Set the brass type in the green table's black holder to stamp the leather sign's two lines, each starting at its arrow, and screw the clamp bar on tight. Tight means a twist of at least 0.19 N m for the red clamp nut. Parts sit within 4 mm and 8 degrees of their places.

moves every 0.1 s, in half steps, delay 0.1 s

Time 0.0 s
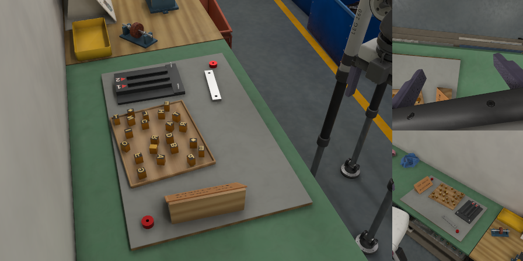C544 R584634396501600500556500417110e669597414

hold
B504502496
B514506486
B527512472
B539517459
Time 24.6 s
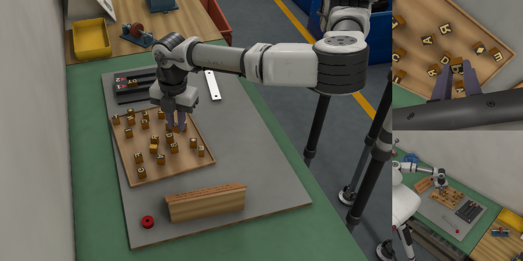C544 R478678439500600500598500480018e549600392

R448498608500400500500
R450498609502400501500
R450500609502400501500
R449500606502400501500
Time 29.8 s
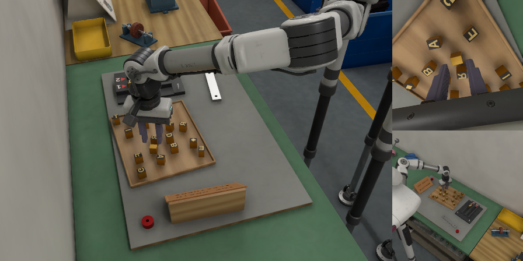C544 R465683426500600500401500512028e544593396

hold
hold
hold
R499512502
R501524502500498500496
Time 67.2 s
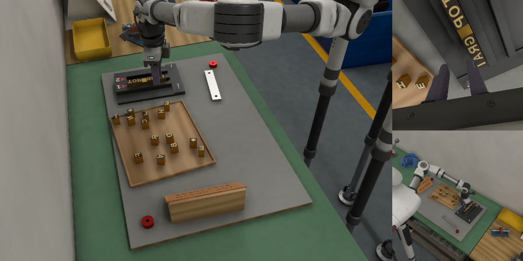C544 R461681486500600500518500598028e517597420

R456500400499570502500
R456500400499570502500
R458502405498568501500
R461506412498566501500
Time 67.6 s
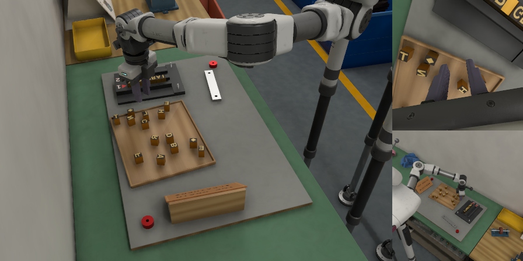C544 R452681465500600500564500577028e522602412

R468510429500558500500
R477510450500544500500
R487508473499528502500
R494504490
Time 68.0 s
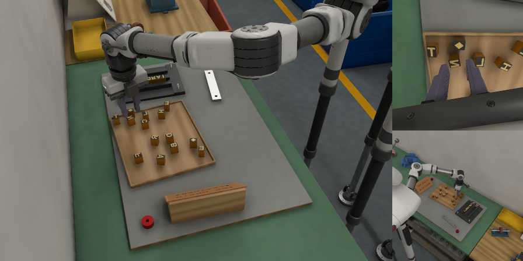C544 R447683454500600501586500552028e523606409

R499502498
R500500500498500499500
R500500500
hold
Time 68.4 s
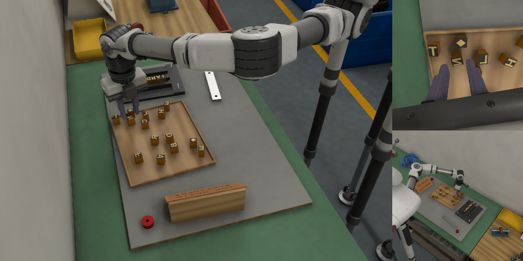C544 R447683453500600500586500550028e523606409

hold
R500512500
R500524500500498500496
R500528500
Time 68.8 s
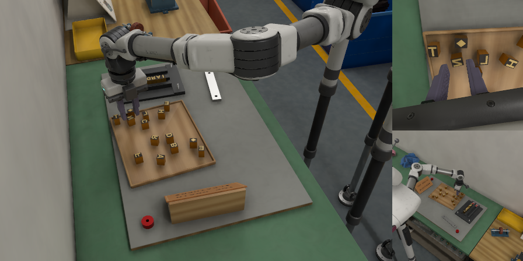C544 R447686453500600500586500551028e523607409

R500524500
R500514500
R500506500
hold
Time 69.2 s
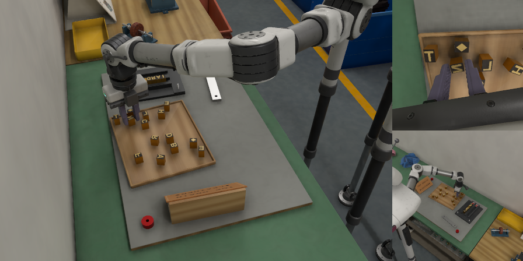C544 R447689453500600500586500551024e522609409

R500500500500500500476
hold
hold
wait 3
R500492500
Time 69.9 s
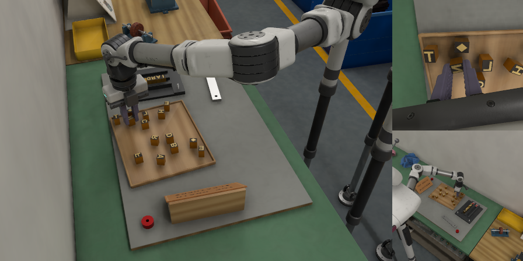C544 R447689453500600500586500551018e522609409

R500482500
R500464500
R501452502500498500500
R507454512500490500500
